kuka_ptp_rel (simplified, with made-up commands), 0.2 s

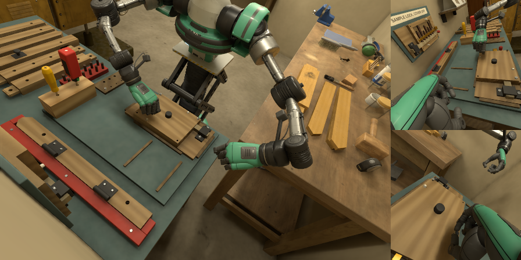R joints 76 31 -80 94 96 -53 -34, 464 54 890, -1 10 -99, 3 99 10, 1, tips 18 34 106, 19 56 108, 7 43 69, -10 41 62, -21 40 56. L joints 64 59 -35 61 107 -99 -48, 504 403 989, -28 -23 -93, -57 82 -3, 12, tips 18 -28 107, 18 -66 108, 7 -44 74, -10 -40 66, -21 -39 59. Torso joints 250. Base. Camera 907 410 1515, -61 -20 -77, -54 82 21

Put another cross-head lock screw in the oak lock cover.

R: PTP_REL {A1 0.29, A2 -8.90, A3 0.58, A4 -8.80, A5 1.69, A6 -2.90, A7 -5.89}
R: GRIP(0.0)
L: PTP_REL {A1 0.06, A2 -0.08, A3 -0.03, A4 -0.14, A5 -0.05, A6 -0.03, A7 -0.06}
L: GRIP(12.1)
